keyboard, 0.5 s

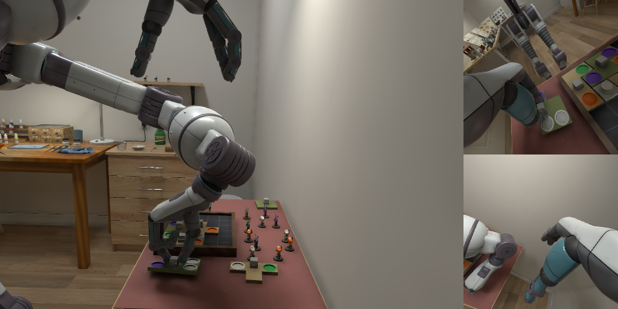R -77 -33 530, 0 100 0, 100 0 1, 119, tips 21 -14 152, 30 130 154, 6 130 155. L -116 360 659, 0 100 0, 100 0 -3, 5, tips 21 -39 153, 24 -74 154, 9 -54 90. Base. Camera 1181, 1 19 98, 100 -3 0

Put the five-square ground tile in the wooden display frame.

L> r51 x5 middle -1 0 -2
